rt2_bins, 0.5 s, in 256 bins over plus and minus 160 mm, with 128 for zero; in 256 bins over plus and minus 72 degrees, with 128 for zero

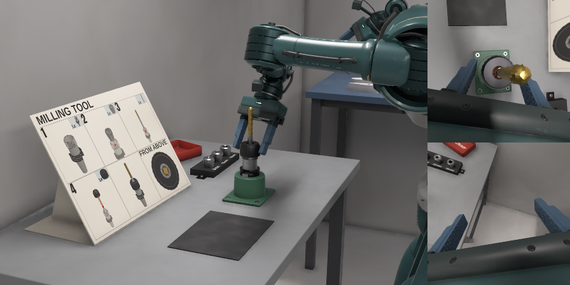R 334 -478 293, 74 3 -67, 34 -88 34, 110. L 451 20 130, 16 49 -86, 95 -31 1, 68. Base. Camera -41 1545 599, 35 -90 -28, -93 -36 0

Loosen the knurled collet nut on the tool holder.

0 128 128 128 128 128 128 0 128 129 127 128 129 30 97 128 128 128
